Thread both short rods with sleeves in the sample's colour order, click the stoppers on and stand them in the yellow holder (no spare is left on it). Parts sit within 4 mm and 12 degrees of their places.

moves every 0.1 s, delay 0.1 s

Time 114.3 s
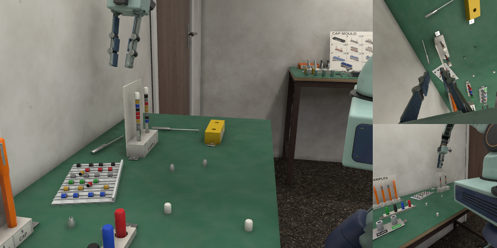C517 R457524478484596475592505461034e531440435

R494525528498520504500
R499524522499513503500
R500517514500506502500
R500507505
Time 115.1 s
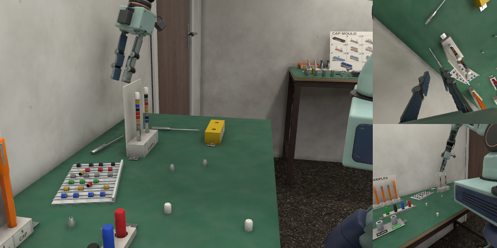C517 R455535490473594477578507438034e531447443

B500492515
B499483529
B499476541
B499471549
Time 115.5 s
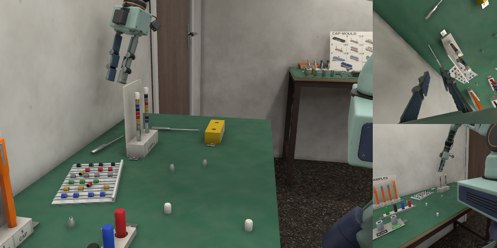C517 R452535486474594476581507442034e531447443

B499469553
B499470552
B500473548
B500478540
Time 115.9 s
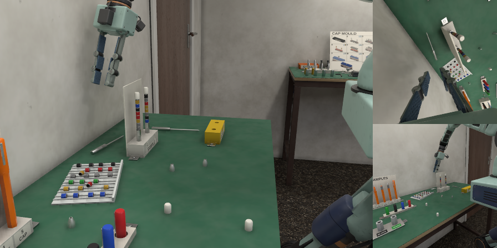C517 R445535473479594472590507457034e529447443

B500485527
R500500500 B500493512
hold
hold
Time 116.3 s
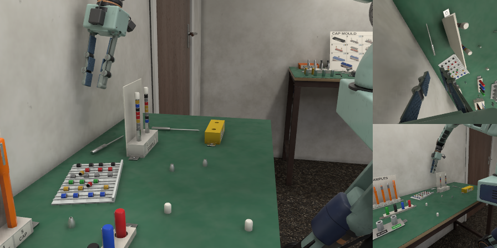C517 R442535467481594471593507463034e528447443

hold
hold
R502512500500499500500
R505525499500497500500
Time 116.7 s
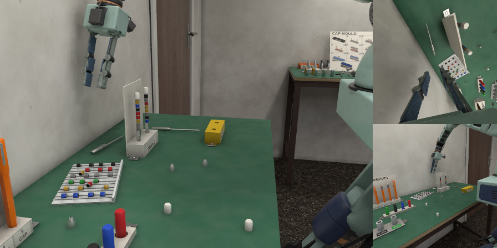C517 R442536467481594471593507463034e528447443

R506536499500497500500
R504538499500497500500
R499541499
R494539500500500500500
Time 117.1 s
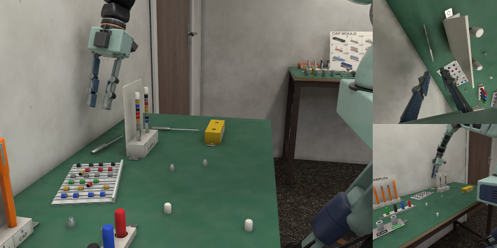C517 R444551467483594470594507467034e526451445

R494531500500503500500
R497522499501505500500
R499512499
R499505499
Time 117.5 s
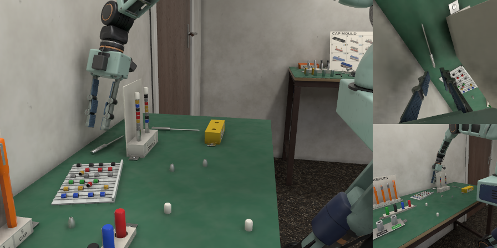C517 R442564467482594471593507463034e523459446

R499502500
hold
hold
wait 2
R500515502500500500492
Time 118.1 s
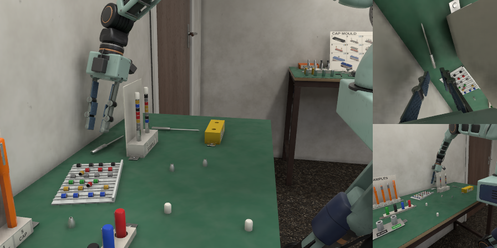C517 R442564466481594471593507463034e522460446

R499529504
R499534503499501500500
R499527502
R499516501
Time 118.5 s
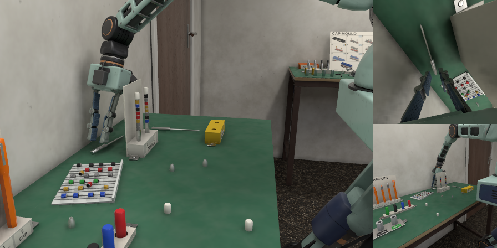C517 R442574468482594471592506462026e521466448

R499506500501500501474
R500501500
R500500500500500500500
hold
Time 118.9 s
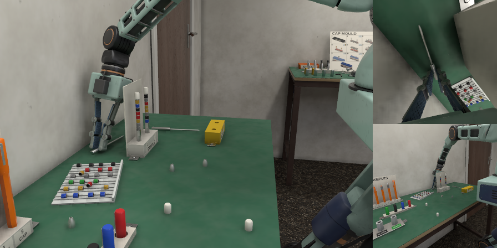C517 R441578468481594471592508462011e520468449

hold
hold
R501498500
R501484498500498500500
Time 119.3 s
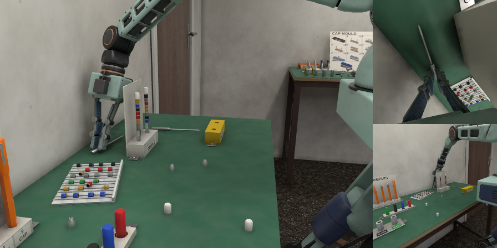C517 R441578468481594471592507462010e520469449

R500467495500496500500
R502455483500488500500
R505453470500479499500
R510458458500474499500
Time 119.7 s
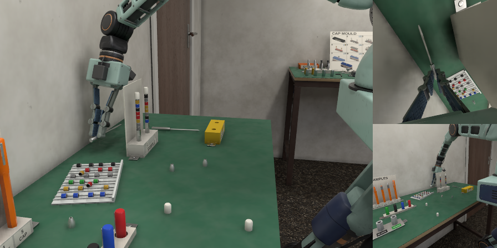C517 R442566465483594469595508470010e522461447

R516468453500472499500
R520479454500470499500
R523488459499470499500
R529496468499470499500
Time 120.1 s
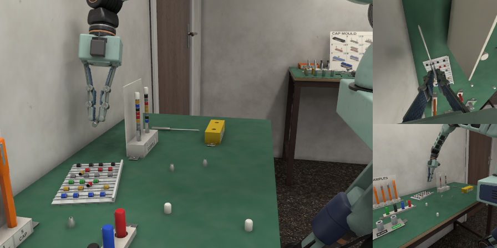C517 R448552446497594466599507511010e524450438

R535501475499469499500
R539503480499469499500
R541504484500469499500
R542505486500469499500
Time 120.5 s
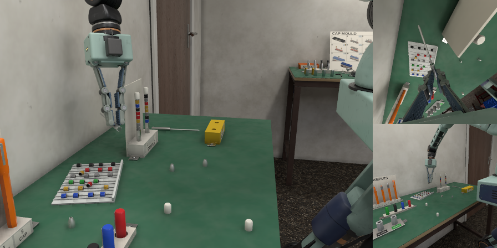C517 R462552434512594468584507554010e527444434

R542506487500470499500
R543508487500469499500
R543508488500469499500
R543509489500470499500
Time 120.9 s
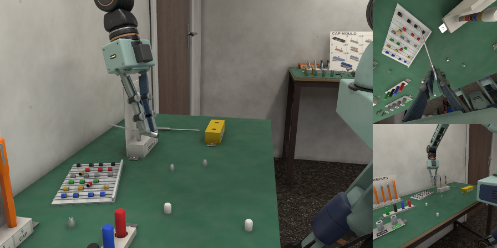C517 R481554428526594477551507586010e532436430

R543512491500470500500
R540517493500472500500
R534520494500476499500
R526522497500482499500
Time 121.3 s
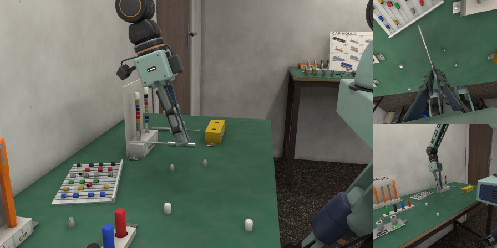C517 R499560424533594490509507599010e537430425

R518519499500490500500
R510512500500496500500
R504505499
hold
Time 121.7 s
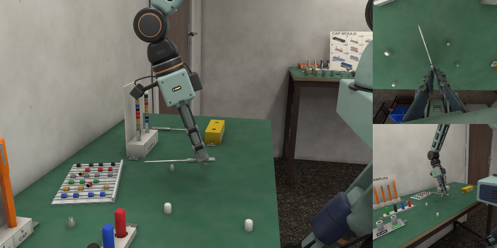C517 R508568423534594497490507599010e536431424

R500500500
hold
hold
R500500500
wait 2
R500511500
R500521500
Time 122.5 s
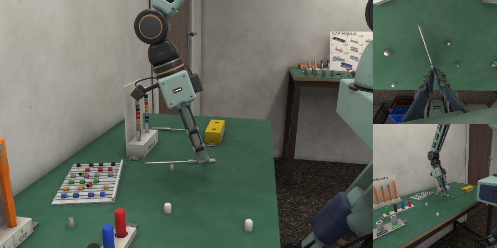C517 R508568423534594497491507599010e536431424

R500523500
R500518500
R500511500
R500506500500500500511
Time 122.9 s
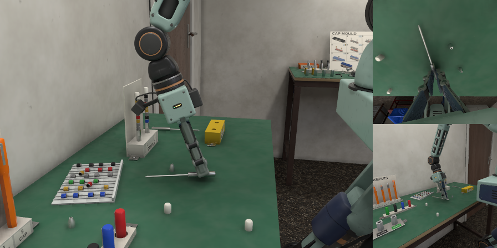C517 R508576423535594496491507599010e531437425

hold
hold
hold
hold
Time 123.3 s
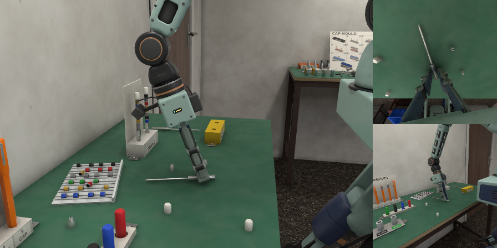C517 R508578423535594496491507599021e530438425

hold
R500492500
R497486499500500501493
R484487493500500503500
R469493487501500506500
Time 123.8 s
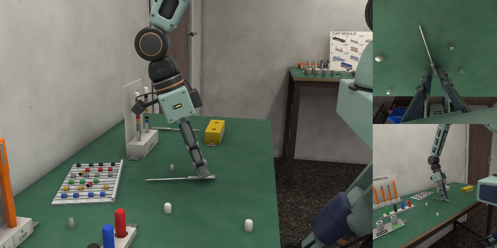C517 R508575423534594497491507599021e532436424

R459498483501500508500
R455499481501500508500
R453500480501501509500
R452500480501501509500
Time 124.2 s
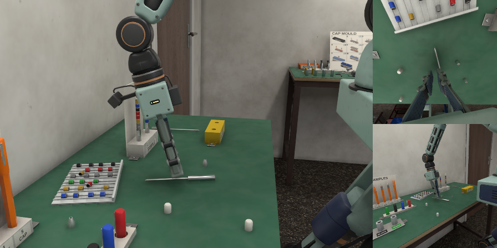C517 R492573416525597498490505599014e530437420

R453500480501501509500
R452500480500500510500
R452501480500500510500
R454501481501501509500
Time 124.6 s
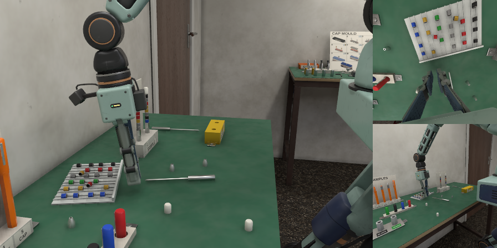C517 R471573408512599499490502600014e525443415

R463502484501501508500
R473503489500500506500
R485503495500500504500
R494502499
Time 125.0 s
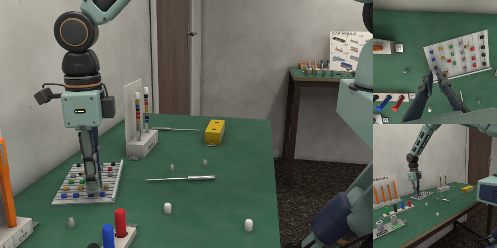C517 R455574401502600500491500600014e521449410

R498501500
R499500500
hold
hold
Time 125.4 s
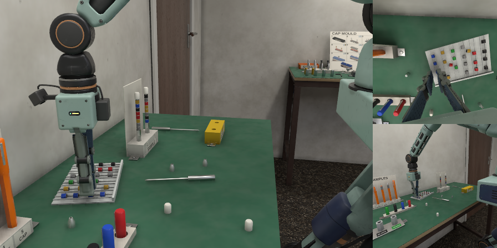C517 R453575400500600500491500600014e521450409

hold
R498502503
R496504506
R497507506
R499509502
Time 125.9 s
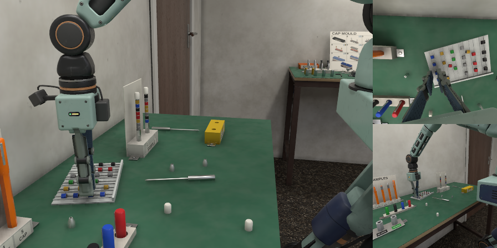C517 R452576401500600500491500600014e520451410

R500508500
R500505500
R500503500
hold
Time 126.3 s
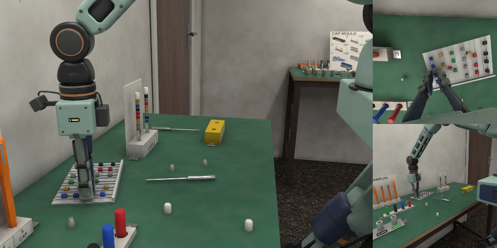C517 R452578402500600500491500600014e519453410

R500503500500500500486
hold
hold
hold
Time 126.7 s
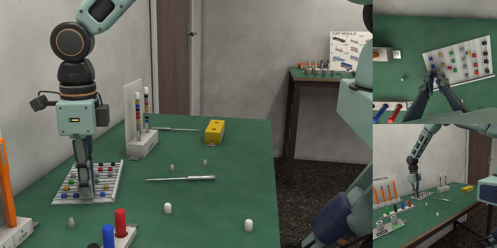C517 R452578402500600500491500600010e519453410

hold
hold
R500499500
R500491500
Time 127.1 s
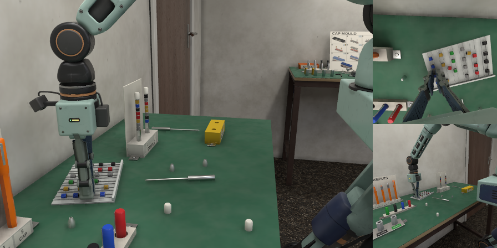C517 R452578402500600500491500600008e519453410

R508487506
R522490518500499500500
R532495528
R538498532
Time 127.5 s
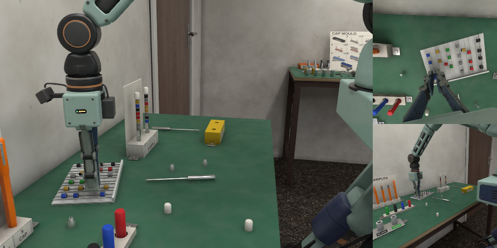C517 R456575405500600500491500600008e523447412

R535504529500499499500
R526511522
R516513513
R507508506
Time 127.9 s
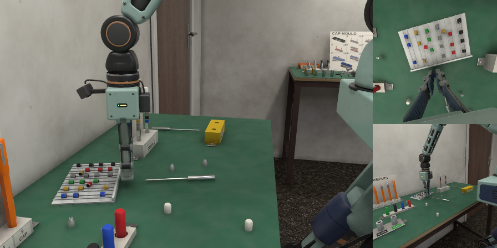C517 R470576417500600500490500599008e528440419

R502503502
R501501501
hold
hold
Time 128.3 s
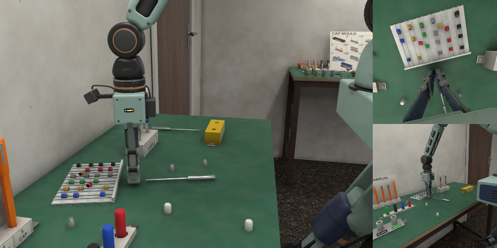C517 R472578419500600500490500599008e528440420

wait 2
R505502501
R510504502500501500500
R512503503
R512501502
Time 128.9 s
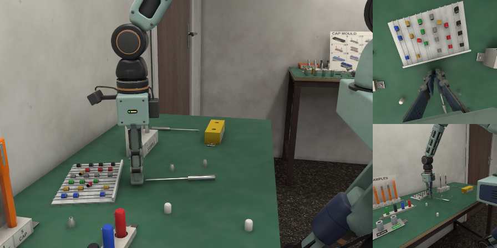C517 R474579420500600500490500600008e528439420

R513501501
R512501501
R509501501
R505501501500500500510
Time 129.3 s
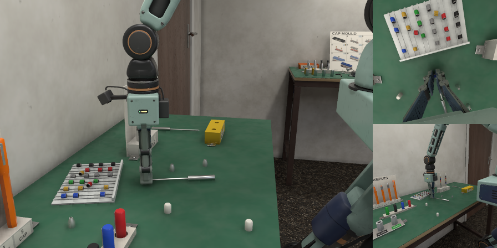C517 R479579420500600500491500600008e530437421

R502501500500500500506
R500501500
hold
hold
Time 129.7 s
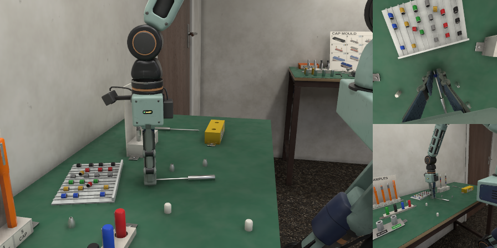C517 R481580420500600500491500600014e530437421

hold
R500492500
R498485501
R487486506
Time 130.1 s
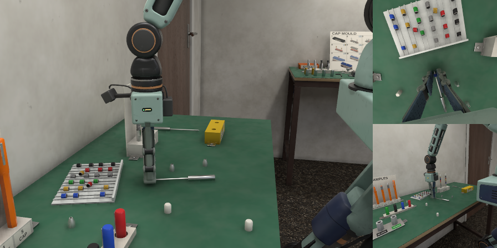C517 R480577420500600500491500600014e531436421

R474492513
R465497517
R461499519
R459500520500499500500
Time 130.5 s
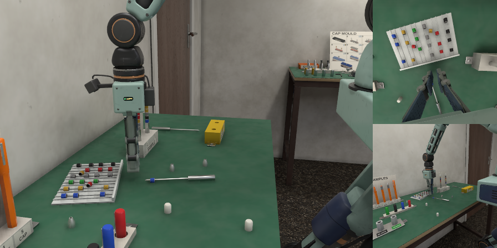C517 R469574426500600500491500600014e529438423

R459500520
R458500519
R460501519
R467502516
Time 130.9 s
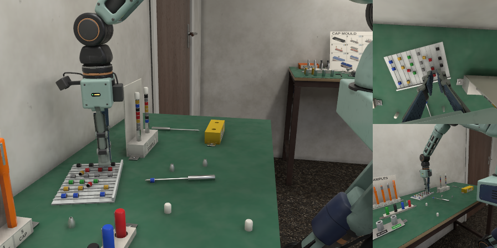C517 R451574435501600500490501599014e522450428

R476503511
R486502506
R494501503
hold
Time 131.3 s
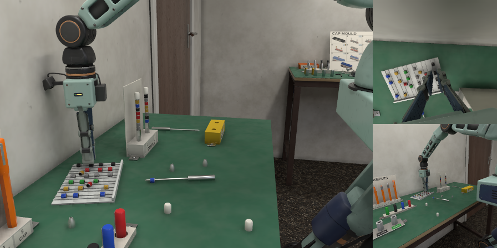C517 R442575439501600499490501599014e517460430

R499500501
hold
hold
hold
R499505499
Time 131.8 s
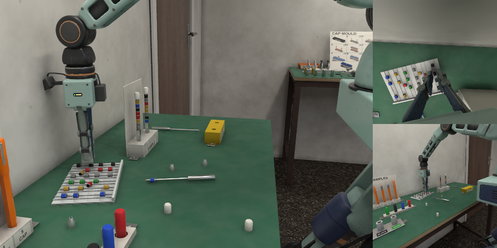C517 R442575439500600500490500599014e517461430

R499510499500501500500
R500510500500502500500
R500506500
hold
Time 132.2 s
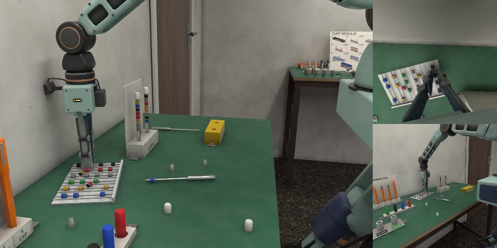C517 R442578439500600500491500600014e516463430

hold
R500503500500500500486
hold
hold
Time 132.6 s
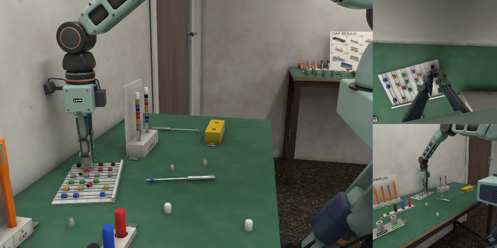C517 R442578439500600500491500600011e516463430

hold
hold
hold
R500501501
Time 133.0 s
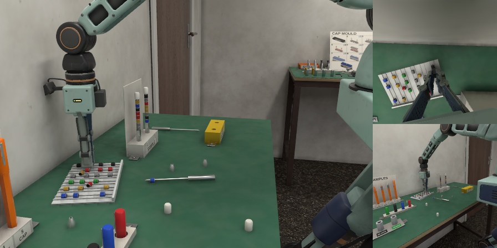C517 R442578439500600500491500600008e516463430

R500495501
R503488499
R515487490
R528492481
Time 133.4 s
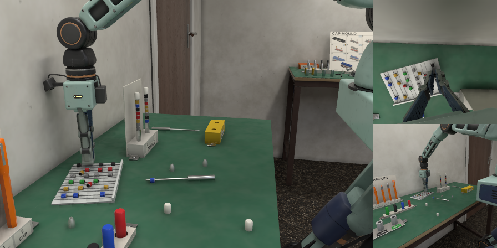C517 R443575439500600500492500600008e517461430

R537497476
R541499473500499499500
R543500473
R541502474
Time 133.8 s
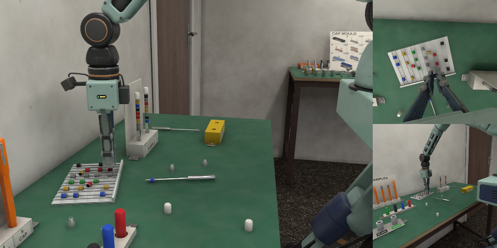C517 R459574428499600500491500600008e524446425

R532508480
R520513486
R511511493
R505505497
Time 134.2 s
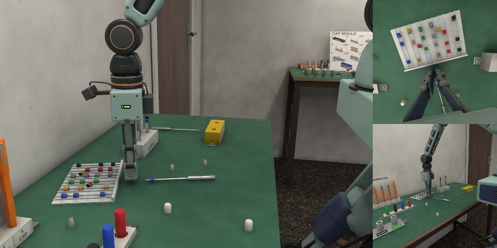C517 R471577420500600500491500600008e528440421

hold
hold
hold
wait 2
R505503500
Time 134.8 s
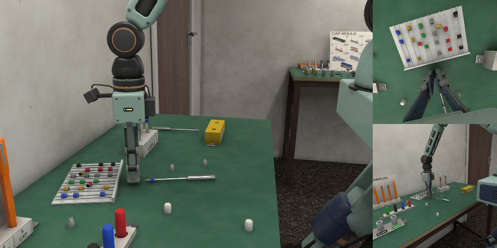C517 R472578420500600500491500600008e528440420

R510504501
R512503501
R512501502
R513501501
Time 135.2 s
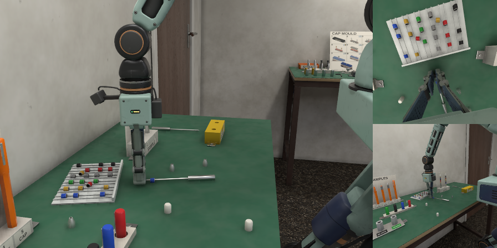C517 R475579420500600500491500600008e528439420

R512501501
R509501501
R505501501500500500510
R502501500500500500506
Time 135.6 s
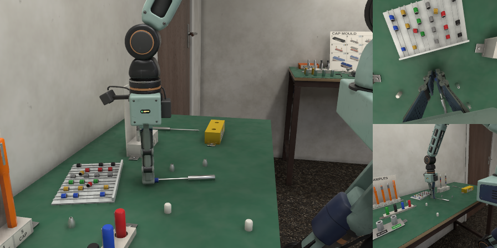C517 R480579420500600500491500600008e530437421

R500500500
hold
hold
hold
R500492500
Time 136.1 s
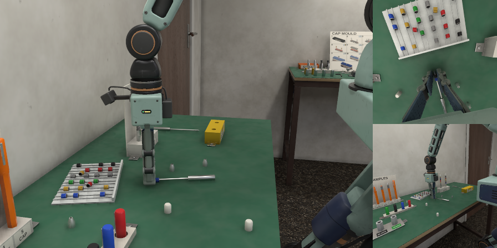C517 R480579420500600500491500600014e530437421

R498485501
R485486503500499500500
R470492506500498500500
R460498508500498500500
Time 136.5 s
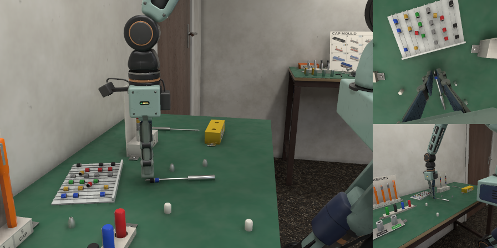C517 R478575421500600500490500600014e532435421

R457500509500498500500
R463502508500498500500
R472504506
R484503503500499501500
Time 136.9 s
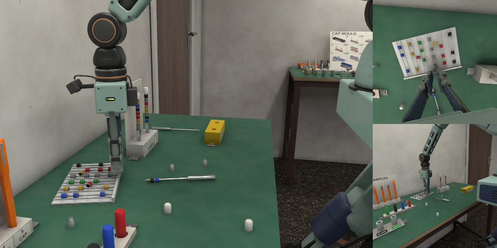C517 R461574425501600500487500599014e525444423

R493501501
R498500500
hold
R500501500
